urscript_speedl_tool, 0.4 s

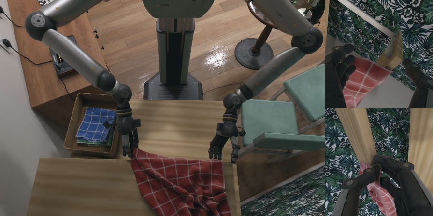R -152 888 173, 10 49 -87, 14 85 50, 0, tips 0 -6 146, 23 -1 144, 0 11 149, -23 -5 145. L 227 927 157, -20 22 -95, 42 -86 -28, 94, tips 0 57 145, 23 -55 146, 0 -54 147, -23 -54 146. Base. Camera 2008, -2 93 38, 100 3 0

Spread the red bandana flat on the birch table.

speedl(in_tool([0.000, 0.000, 0.000, 0.00, 0.00, 0.00]), a=5) # right
rq_move(255) # right
set_thumb([0.000, 0.000, 0.000]) # right
set_index([0.000, 0.000, 0.000]) # right
set_middle([0.000, 0.000, 0.000]) # right
set_ring([0.000, 0.000, 0.000]) # right
speedl(in_tool([0.000, 0.000, 0.000, 0.00, 0.00, 0.00]), a=5) # left
rq_move(66) # left
set_thumb([0.000, 0.000, 0.000]) # left
set_index([0.000, 0.000, 0.000]) # left
set_middle([0.000, 0.000, 0.000]) # left
set_ring([0.000, 0.000, 0.000]) # left
set_base([0.000, 0.000, 0.000])
